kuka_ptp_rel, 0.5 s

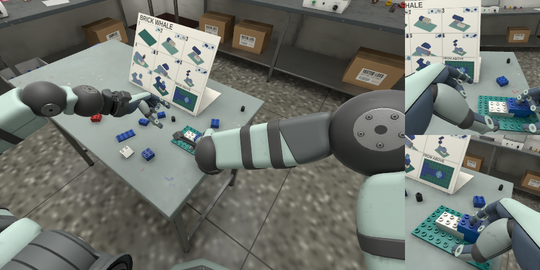R joints 125 -15 59 102 50 26 59, 476 164 857, 19 59 -79, 96 -29 2, 28, tips 12 11 104, 13 68 106, 5 37 62, -8 34 55. L joints 162 86 31 122 43 -6 -22, 475 268 947, 13 -70 -70, -98 -19 0, 49, tips 13 2 104, 13 -81 106, 5 -37 62, -9 -34 55. Torso joints 602. Base. Camera 124 28 1332, 62 20 -76, 32 -95 0

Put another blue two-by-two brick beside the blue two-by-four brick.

R: PTP_REL {A1 5.51, A2 19.40, A3 -1.53, A4 17.35, A5 -5.93, A6 3.89, A7 -8.00}
R: SET_index({index_x 0.6, index_y -0.7, index_z -0.7})
L: PTP_REL {A1 -25.11, A2 -25.81, A3 4.97, A4 -12.22, A5 -21.77, A6 4.91, A7 7.37}
L: GRIP(30.2)
L: SET_thumb({thumb_x -0.4, thumb_y -8.8, thumb_z 0.1})
L: SET_index({index_x 0.1, index_y 8.4, index_z 0.1})
SET_torso({t1 0.8})
